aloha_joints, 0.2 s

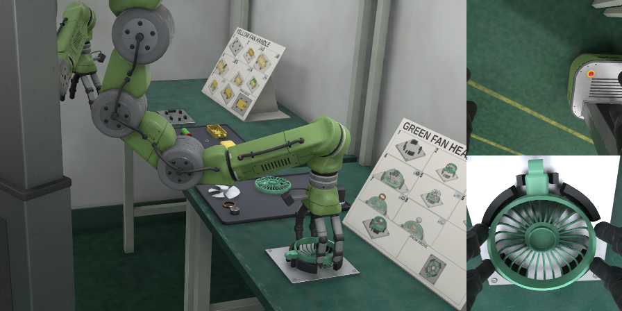R joints 52 -18 55 73 126 141 15, 319 -492 42, 1 0 -100, 52 85 1, 92, tips 19 -56 147, 18 52 146, -18 51 146, -18 -57 146. L joints 35 -21 87 51 110 159 165, 405 426 156, 0 0 -100, 0 -100 0, 126, tips 18 74 147, 18 -74 147, -18 -74 147, -18 74 147. Torso joints 710. Base. Camera -843 -1190 745, 73 59 -35, 64 -76 5
[0.612, -0.364, 1.513, 0.886, 1.927, 2.773, 2.886, 1.00, 0.018, 0.074, 0.147, 0.018, -0.074, 0.147, -0.018, -0.074, 0.147, -0.018, 0.074, 0.147, 0.899, -0.306, 0.952, 1.271, 2.198, 2.465, 0.270, 0.73, 0.019, -0.056, 0.147, 0.018, 0.052, 0.146, -0.018, 0.051, 0.146, -0.018, -0.057, 0.146, 0.710, 0.000, 0.000, 0.000]

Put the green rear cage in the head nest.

[0.611, -0.363, 1.515, 0.884, 1.926, 2.774, 2.886, 1.00, 0.018, 0.074, 0.147, 0.018, -0.074, 0.147, -0.018, -0.074, 0.147, -0.018, 0.074, 0.147, 0.890, -0.302, 0.943, 1.266, 2.192, 2.456, 0.280, 0.81, 0.019, -0.061, 0.147, 0.018, 0.058, 0.146, -0.018, 0.060, 0.146, -0.018, -0.061, 0.146, 0.710, 0.000, 0.000, 0.000]
